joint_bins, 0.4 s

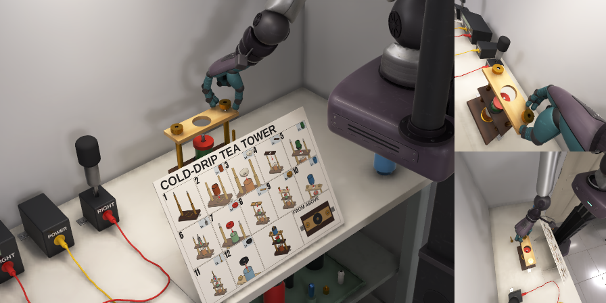R joints 30 60 39 118 26 -25 -65, 507 81 270, 0 0 -100, 93 36 0, 39, tips 15 19 124, 24 74 125, 7 74 125, -10 40 62, -22 40 57. Torso joints 936. Base. Camera -546 1045 1170, 60 -55 -59, -70 -71 -5

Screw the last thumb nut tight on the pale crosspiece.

128 128 128 128 128 128 128 79 128 132 128 128 123 128 128 125 128 128 128 130 128 127 130 128 128 128 128
